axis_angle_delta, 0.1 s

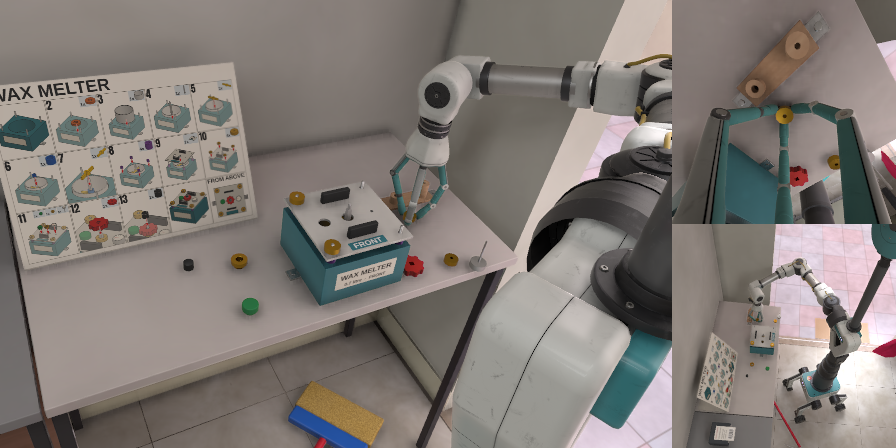R 445 -481 14, 0 0 -100, -100 4 0, 23, tips 0 -17 199, 16 10 199, -16 9 199. Base. Camera 0 390 753, 45 -63 -64, -74 -66 13

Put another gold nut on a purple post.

position: 0.0 0.1 -0.1; gripper: 0.8; thumb: 0.0 0.7 -0.2; index: -0.9 -0.6 -0.3; middle: 0.8 -0.5 -0.3
